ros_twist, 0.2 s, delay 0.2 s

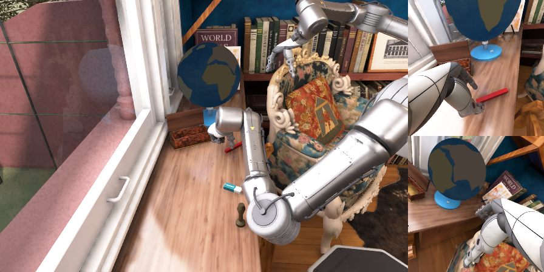R 608 21 1074, 0 0 -100, 100 0 0, 104, tips 9 -10 133, 25 112 135, 7 113 135, -11 113 131. L 594 316 854, 2 -40 -91, -100 -5 0, 23, tips 14 -24 134, 16 -79 135, 7 -47 80, -11 -43 72. Camera -114 919 1436, 71 -49 -51, -59 -81 -4

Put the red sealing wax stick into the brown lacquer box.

right_twist: {linear: {x: 0.000, y: 0.000, z: 0.000}, angular: {x: 0.00, y: 0.00, z: 0.00}}
right_gripper: {position: 0.104}
right_thumb: {thumb_x: 0.000, thumb_y: 0.000, thumb_z: 0.000}
right_index: {index_x: 0.000, index_y: 0.000, index_z: 0.000}
right_middle: {middle_x: 0.000, middle_y: 0.000, middle_z: 0.000}
right_ring: {ring_x: 0.000, ring_y: 0.000, ring_z: 0.000}
left_twist: {linear: {x: 0.003, y: 0.000, z: -0.051}, angular: {x: 0.00, y: 0.00, z: 0.00}}
left_gripper: {position: 0.016}
left_thumb: {thumb_x: 0.001, thumb_y: -0.007, thumb_z: 0.000}
left_index: {index_x: 0.000, index_y: 0.010, index_z: 0.000}
left_middle: {middle_x: 0.000, middle_y: 0.000, middle_z: 0.000}
left_ring: {ring_x: 0.000, ring_y: 0.000, ring_z: 0.000}
